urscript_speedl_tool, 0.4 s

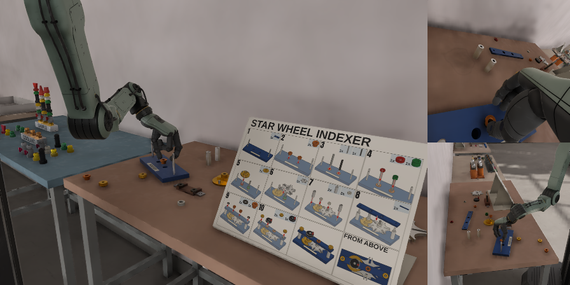R -183 389 1217, 0 100 0, 97 0 -24, 33, tips 19 30 149, 31 82 150, 8 82 150, -13 48 79. Base. Camera 442, 0 27 96, 100 1 0

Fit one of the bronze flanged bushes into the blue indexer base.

speedl(in_tool([0.001, -0.007, -0.017, 0.00, -0.01, -0.58]), a=5)
rq_move(179)
set_thumb([0.000, 0.000, 0.000])
set_index([0.000, 0.000, 0.000])
set_middle([0.000, 0.000, 0.000])
set_ring([0.000, 0.000, 0.000])
set_base([0.000, 0.000, 0.000])
